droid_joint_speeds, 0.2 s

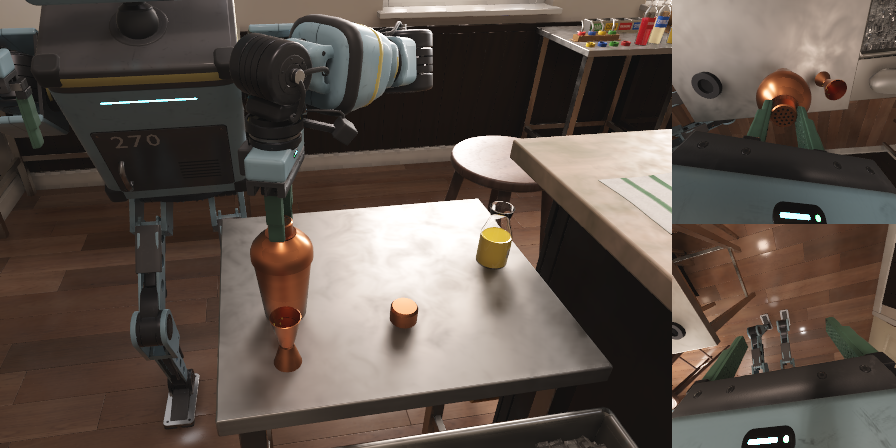R joints 156 45 -89 116 -56 101 -106, 390 -187 236, 0 0 -100, 0 -100 0, 110. L joints 139 36 -91 88 104 -99 123, 557 204 159, 1 0 -100, 94 -34 1, 33. Torso joints 341. Base. Camera 1135 167 535, -82 16 -55, 19 98 1

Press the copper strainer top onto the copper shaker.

[0.00, -0.01, 0.00, -0.01, 0.00, 0.00, 0.00, 0.00, -0.02, 0.01, -0.01, 0.01, -0.02, 0.02, 0.00, 0.57, 0.000, 0.000, 0.000, 0.00]
